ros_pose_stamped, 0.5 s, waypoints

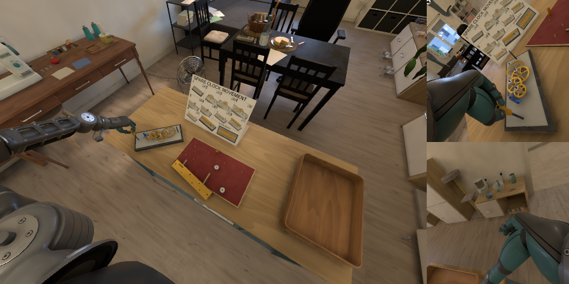R 254 -553 293, 78 25 -57, 9 -95 -29, 96, tips 15 -12 123, 21 106 124, 4 106 125, -13 107 122. L 322 699 128, 10 16 -98, -97 25 -6, 5, tips 16 -37 124, 24 -57 125, 7 -56 125, -11 -43 56. Base. Head 36 59. Camera 215 40 786, 42 31 -85, 59 -81 0
right_pose: {position: {x: 0.2545, y: -0.5532, z: 0.2927}, orientation: {x: -0.887, y: 0.022, z: -0.437, w: 0.151}}
right_gripper: {position: 0.0960}
right_thumb: {thumb_x: 0.0149, thumb_y: -0.0120, thumb_z: 0.1231}
right_index: {index_x: 0.0211, index_y: 0.1056, index_z: 0.1242}
right_middle: {middle_x: 0.0039, middle_y: 0.1063, middle_z: 0.1253}
right_ring: {ring_x: -0.0126, ring_y: 0.1067, ring_z: 0.1216}
left_pose: {position: {x: 0.3218, y: 0.6995, z: 0.1279}, orientation: {x: -0.609, y: 0.787, z: 0.033, w: 0.092}}
left_gripper: {position: 0.0052}
left_thumb: {thumb_x: 0.0158, thumb_y: -0.0365, thumb_z: 0.1237}
left_index: {index_x: 0.0236, index_y: -0.0569, index_z: 0.1249}
left_middle: {middle_x: 0.0065, middle_y: -0.0564, middle_z: 0.1249}
left_ring: {ring_x: -0.0107, ring_y: -0.0431, ring_z: 0.0556}
base: {forward: 0.0000, left: 0.0000, turn_left: 0.000}
head: {pan: 0.629, tilt: 1.024}

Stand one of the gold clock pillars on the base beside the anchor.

right_pose: {position: {x: 0.2545, y: -0.5531, z: 0.2926}, orientation: {x: -0.887, y: 0.022, z: -0.437, w: 0.151}}
left_pose: {position: {x: 0.3215, y: 0.6995, z: 0.1187}, orientation: {x: -0.609, y: 0.787, z: 0.033, w: 0.092}}
left_gripper: {position: 0.0000}
left_thumb: {thumb_x: 0.0149, thumb_y: -0.0448, thumb_z: 0.1215}
left_index: {index_x: 0.0226, index_y: -0.0529, index_z: 0.1239}
left_middle: {middle_x: 0.0059, middle_y: -0.0518, middle_z: 0.1225}
left_ring: {ring_x: -0.0107, ring_y: -0.0432, ring_z: 0.0556}
head: {pan: 0.628, tilt: 1.024}
